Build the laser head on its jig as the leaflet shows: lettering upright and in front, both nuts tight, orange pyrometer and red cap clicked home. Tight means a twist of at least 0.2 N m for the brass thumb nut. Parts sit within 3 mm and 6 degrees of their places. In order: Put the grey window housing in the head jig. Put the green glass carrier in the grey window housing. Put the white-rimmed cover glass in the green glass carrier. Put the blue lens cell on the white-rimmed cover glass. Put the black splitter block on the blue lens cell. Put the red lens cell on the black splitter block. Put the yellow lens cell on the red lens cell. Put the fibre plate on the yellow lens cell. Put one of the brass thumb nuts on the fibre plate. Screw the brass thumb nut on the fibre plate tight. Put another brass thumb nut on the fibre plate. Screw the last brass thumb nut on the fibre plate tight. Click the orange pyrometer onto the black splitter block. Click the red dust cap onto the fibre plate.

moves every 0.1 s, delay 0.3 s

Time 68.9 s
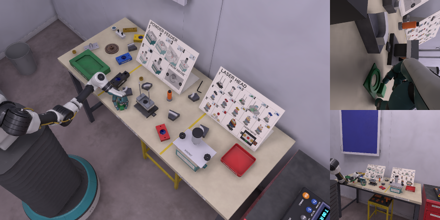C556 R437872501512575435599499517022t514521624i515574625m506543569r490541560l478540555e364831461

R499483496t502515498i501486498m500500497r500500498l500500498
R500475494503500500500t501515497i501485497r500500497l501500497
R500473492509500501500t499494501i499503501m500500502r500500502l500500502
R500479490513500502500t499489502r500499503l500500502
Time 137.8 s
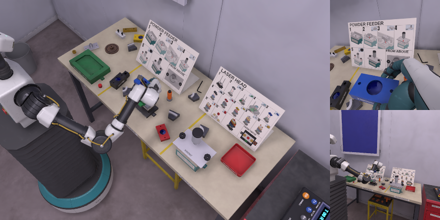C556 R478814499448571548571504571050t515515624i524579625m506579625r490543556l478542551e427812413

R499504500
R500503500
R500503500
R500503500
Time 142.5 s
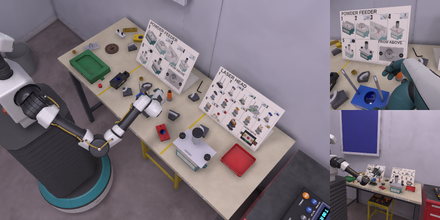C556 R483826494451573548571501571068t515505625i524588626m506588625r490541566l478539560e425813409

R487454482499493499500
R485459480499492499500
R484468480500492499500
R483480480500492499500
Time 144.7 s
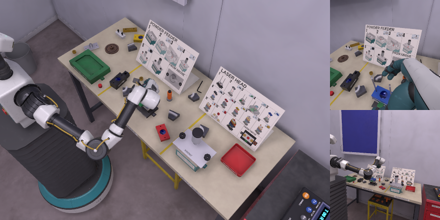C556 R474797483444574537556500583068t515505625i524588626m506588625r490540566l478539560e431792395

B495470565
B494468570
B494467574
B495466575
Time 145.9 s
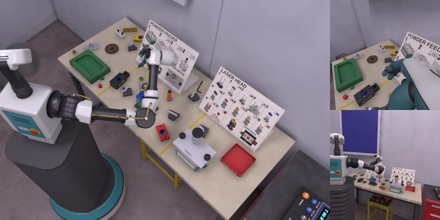C556 R469797533433574502503500600068t515505625i524588626m506588625r490540566l478539560e478792437

B500497507
B499495513
B497489525
B496483537
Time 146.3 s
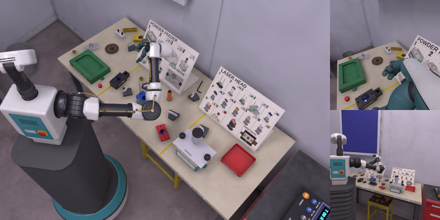C556 R465797540434575496494500600068t515505625i524588626m506588625r490540566l478539560e483792446

B495478548
B495474558
B494470566
B494468571
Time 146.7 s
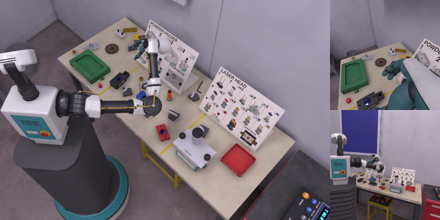C556 R461797546434575491487500599068t515505625i524588626m506588625r490540566l478539560e487792452

B494467575
B494466576
R498499500 B494467574
B495468570
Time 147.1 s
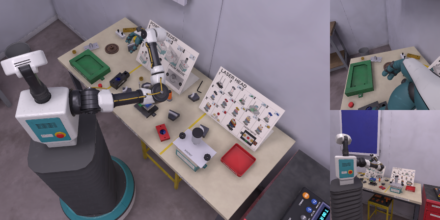C556 R449797562438575477465500594068t515505625i524588626m506588625r490540566l478539560e494792480

B495471564
B495475556
B496480547
B497485535
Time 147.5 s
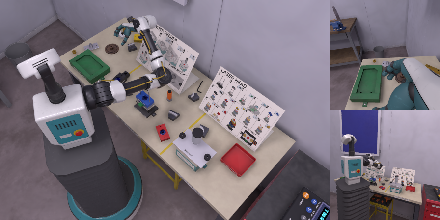C556 R433797575444575464446500584068t515505625i524588626m506588625r490540566l478539560e495792504

B497489524
B498495511
hold
hold
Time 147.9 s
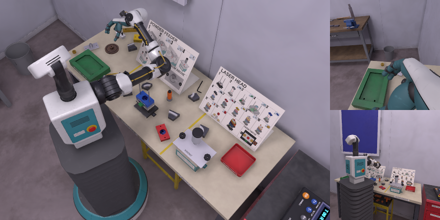C556 R422797581450575457435500576068t515505625i524588626m506588625r490540566l478539560e494792517

hold
hold
hold
hold
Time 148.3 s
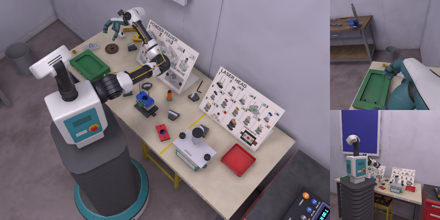C556 R421797581450575456434500575068t515505625i524588626m506588625r490540566l478539560e494792517

hold
hold
R508499489501496500500
R517504481501492499500
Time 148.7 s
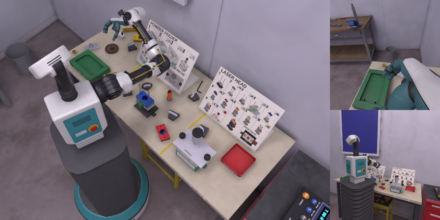C556 R421797581450575456434500575068t515505625i524588626m506588625r490540566l478539560e494792517

R522519479501491499500
R520536481500493500500
R517547485500496500500
R513551489501497499500
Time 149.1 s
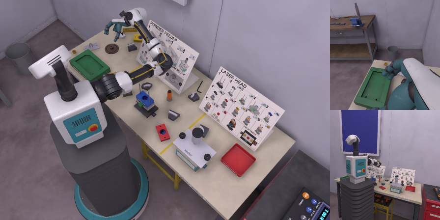C556 R426799577454576454429500571068t515505625i524588626m506588625r490540566l478539560e502783512

R509552491501497499500
R507553492
R506554492500497500500
R506553491501497499500
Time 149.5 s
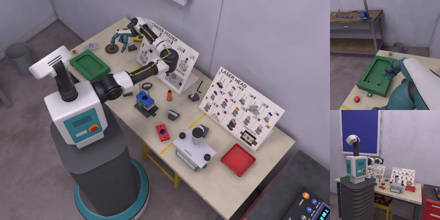C556 R433819571457576451425500566068t515505625i524588626m506588625r490540566l478539560e506775508

R505549492501497499500
R505543493501497499500
R503536494
R502528495500498499500
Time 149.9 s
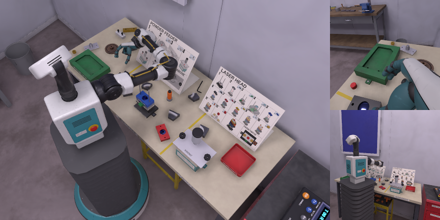C556 R435838569459576450423500563068t515505625i524588626m506588625r490540566l478539560e505788506

R501516496
hold
hold
hold
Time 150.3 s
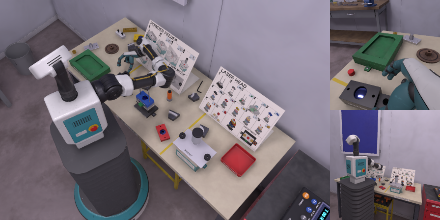C556 R437854566461576449421500561068t515505625i524588626m506588625r490540566l478539560e501801503

hold
R492505490
R484511481
R482515477
R484515480
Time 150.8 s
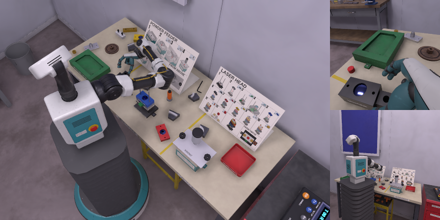C556 R437856566461577449420500561068t515505625i524588626m506588625r490540566l478539560e501802503

R489514486
R493512491
R497507496
R498502498
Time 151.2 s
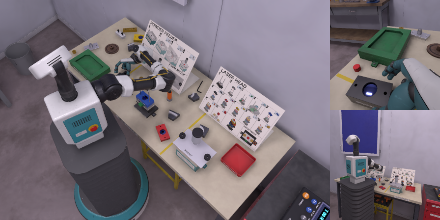C556 R431862558461577449420500560068t515505625i524588626m506588625r490540566l478539560e501805499

hold
hold
Rt500504500i500496500m500495500
hold
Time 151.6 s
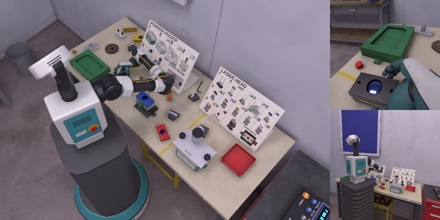C556 R430865556461577449420500560068t515505625i524588626m506588625r490540566l478539560e501807498

Rt500504500m500495500
Rt500504500i500496500m500495500
Rt500504500i500496500m500495500
Rt500504500i500496500m500495500
Rt500504500i500495500m501500500
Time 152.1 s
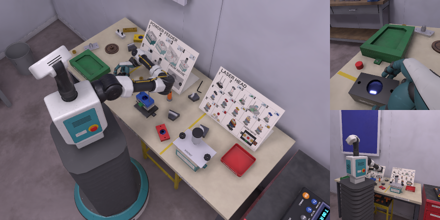C556 R430865556461577449420500560060t515509625i524584626m506583625r490540566l478539560e501807498

Rt500499500i500495500
Rt500505500i500498500m500496499
Rt501519497i499492498m499488497r500500498l501501498
Rt502533493i498485498m499483496r500500497
Rt503536491i498482497m499482495l501501497
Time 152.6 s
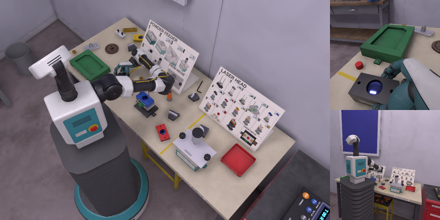C556 R430865556461577449420500561053t515512625i524580626m507581625r490540566l478539560e501807498

Rt503536490i499481497m500480495r500500497l501500497
Ri499480496r500500497
Rl500500498
Rr500500497l500500498
hold
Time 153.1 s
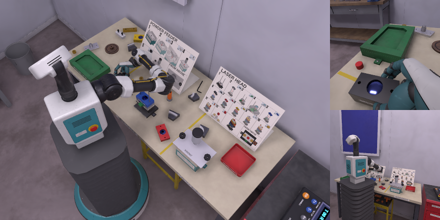C556 R430865556461577449420500561050t515515624i524579625m507579625r490540561l479539556e501807498

R499497500t503536490r500501497l500501498
R499487500
R499474502
R498458506500501501500r500501498l500501498
R498448511500503501500
R497442514500503500500
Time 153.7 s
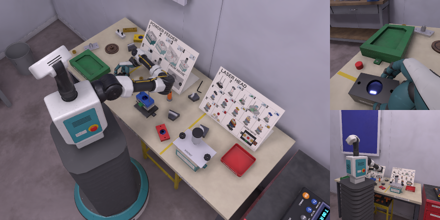C556 R430863556461577449420501561050t513514624i524579625m507579625r490541558l479541553e503803499

R497441517500504500500t506536490i498481496r499501499
R497442518500504500500
R497442518499504501500
R496442518499504501500
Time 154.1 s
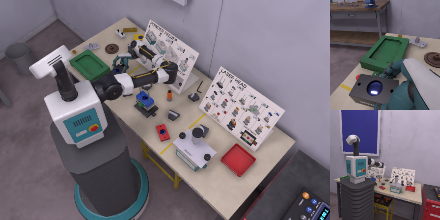C556 R429846560460577450422500563050t513514624i524579625m507579625r490542556l478541551e506788504

R496443517500504501500
R496443518500505500500
R496443518500505500500t507536490r500501500
R495443519500505501500
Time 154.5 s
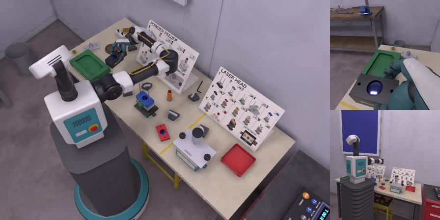C556 R428824568457576452426500567050t513514624i524579625m507579625r490542556l478541551e507774507

R495443519500505501500
R494444521499505501500
R493445522499506500500
R491450523500507500500
